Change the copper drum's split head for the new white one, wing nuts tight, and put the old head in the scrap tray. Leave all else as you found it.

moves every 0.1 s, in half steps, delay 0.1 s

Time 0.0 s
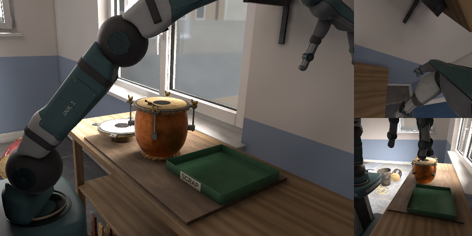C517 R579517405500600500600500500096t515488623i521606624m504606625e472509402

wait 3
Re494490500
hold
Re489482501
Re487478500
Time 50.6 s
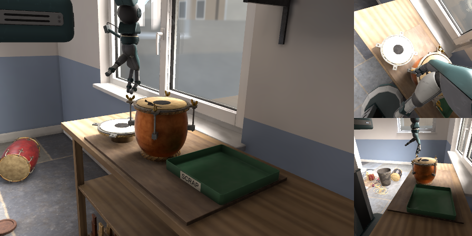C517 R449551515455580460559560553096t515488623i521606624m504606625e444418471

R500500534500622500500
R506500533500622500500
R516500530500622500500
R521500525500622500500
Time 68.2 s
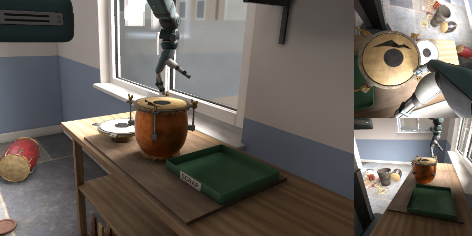C517 R502555543560580502420560497096t515488623i521606624m505607625e460450478

R512500541500384500500
R506500542502392501500
R502500528502432499500
R501500511502474499500m498495501
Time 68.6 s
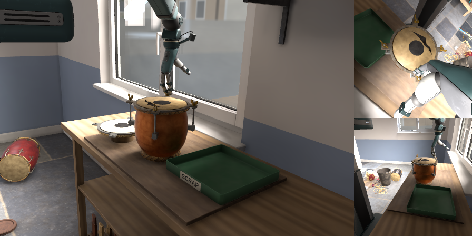C517 R503555551544580541442560445096t515488623i521606624m505607625e460454479

hold
hold
R504492489500550500500m499496500
R508486473500600500500
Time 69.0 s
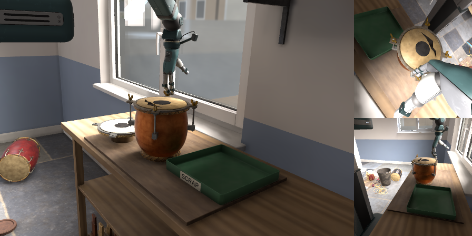C517 R503555552538580546449560439096t515488623i521606624m504605626e460454478

R505480464500622500500m499497500
R497480461500626500500
R488486463500624500500
R481492465500624500500m501502500
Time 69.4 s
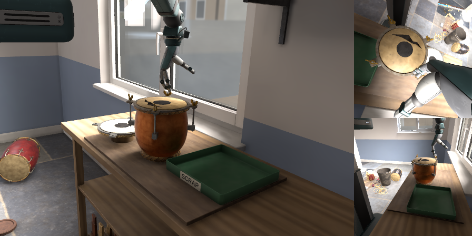C517 R505552544560580506421560492096t515488623i521606624m503603626e461450478

R473496471500622500500m501503500
R468498475500622500500m501503500
R463500484500622500500
R463498493500622500500m500501500
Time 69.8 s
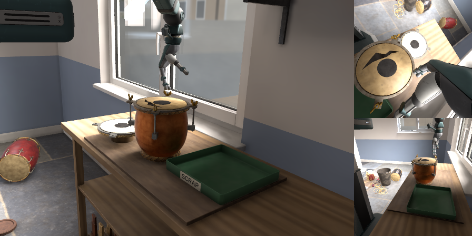C517 R499551536542580457444560557096t515488623i521606624m504605626e461446477

R461500498500622500500
R462500507500622500500
R466500515500622500500
R470500522500620500500
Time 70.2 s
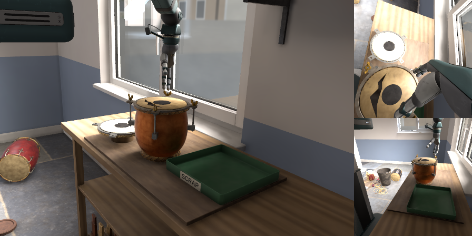C517 R489551535493580440509560579096t515488623i521606624m504606626e460443477

R475500528500622500500
R482500532500622500500
R489500534500622500500
R498500535500622500500
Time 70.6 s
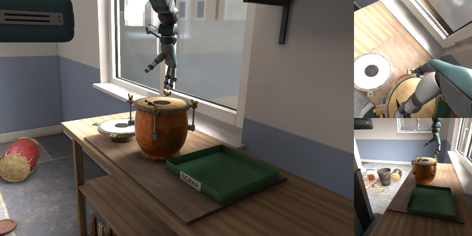C517 R482551542449580467567560543096t515488623i521606624m504606626e459442477

R506500533500622500500
R513500531500622500500
R521500527501622498500
R526500523502622499500
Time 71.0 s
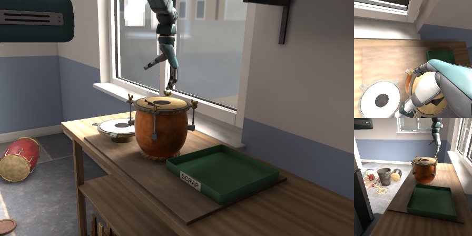C517 R483551552445580524573560467096t515488623i521606624m504606626e458444478

R531498516500622500500
R534500511500622500500
R535512500500622500500
R533522494500606500500
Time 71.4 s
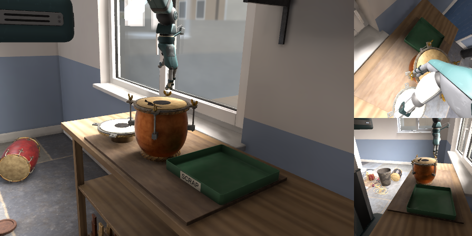C517 R490551556478580556529560426096t515488623i521606624m504606626e458445478

R516522501500524500500
R498516512500434500500
R484508518500388500500
R476504516500378500500
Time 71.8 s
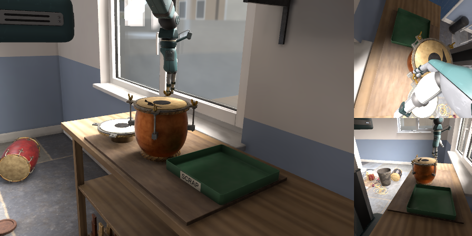C517 R494555557490580559513560421096t515488623i521606624m504606626e459451479

R471500514502378501500
R465500510502378499500m502498500
R465500500502378499500
R464500487502376501500m503496501
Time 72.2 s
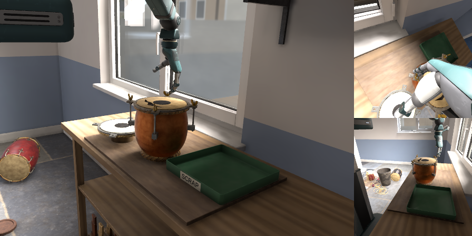C517 R487555558448580530569560459096t515488623i521606624m502609625e459455479

R470500476500376500500m503495501
R476500470500378500500m503494501
R486500464500378500500m502493501
R493500460500378500500
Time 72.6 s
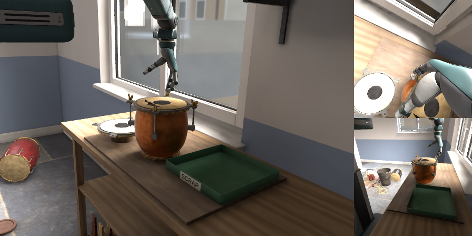C517 R481555552444580478575560528096t515488623i521606624m505609624e458454480

R502500459500378500500m500494502
R510498459500378500500
R519498464500378500500
R528500469500378500500
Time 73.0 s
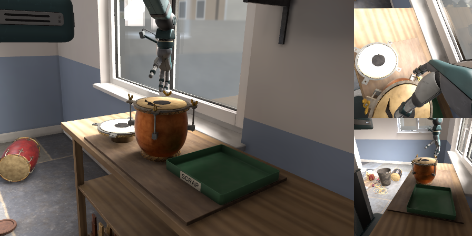C517 R483555541488580442516560579096t515488623i521606624m505606626e457449479

R535500475498378499500
R541498483498378499500
R542500492498378499500m499497500
R543500503500378500500
